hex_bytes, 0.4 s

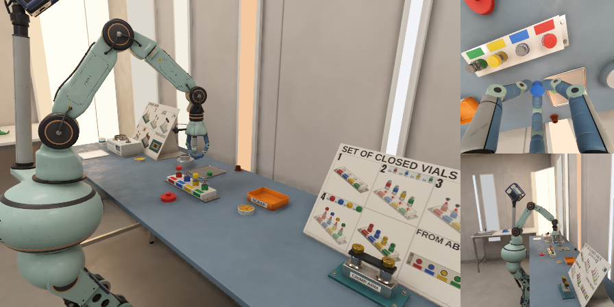R -136 366 1230, 0 100 1, 10 -1 100, 20, tips 0 -18 146, 16 9 146, -15 9 146. Base. Camera 491, 0 28 96, 100 -2 0

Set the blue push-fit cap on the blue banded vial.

97E57C8D58078044F1F7C800800800800800800800800800800800800
